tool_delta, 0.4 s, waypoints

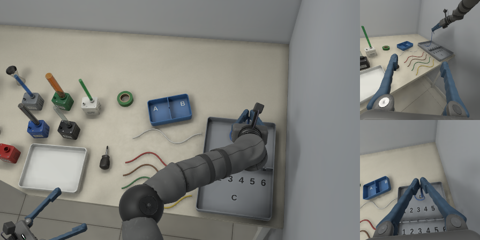R 135 1119 568, 10 64 76, 99 0 -13, 2. L -408 1096 268, 74 23 64, 65 1 -76, 124. Camera 1315, -7 89 45, 100 8 0

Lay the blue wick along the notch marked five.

R419535498493496506498 L500500500
